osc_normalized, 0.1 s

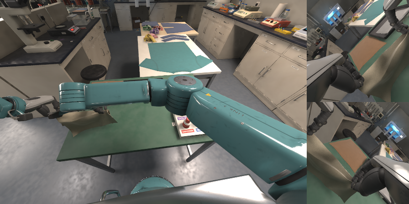R 461 185 945, 0 0 -100, 100 9 0, 1, tips 16 40 123, 21 53 124, 4 60 124. L 464 376 945, -1 0 -100, -99 12 1, 0, tips 12 -43 122, 19 -49 125, 4 -56 124. Base. Head -8 50. Camera 154 -11 1334, 64 -9 -77, -14 -99 0

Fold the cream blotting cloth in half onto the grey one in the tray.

[0.003, -0.004, 0.008, 0.000, 0.000, 0.000, 1.00, 0.000, 0.000, 0.000, 0.000, 0.000, 0.000, 0.000, 0.000, 0.000, 0.002, -0.004, 0.008, 0.000, 0.000, 0.000, 1.00, 0.000, 0.000, 0.000, 0.000, 0.000, 0.000, 0.000, 0.000, 0.000, 0.000, 0.000, 0.000, 0.000, 0.000]
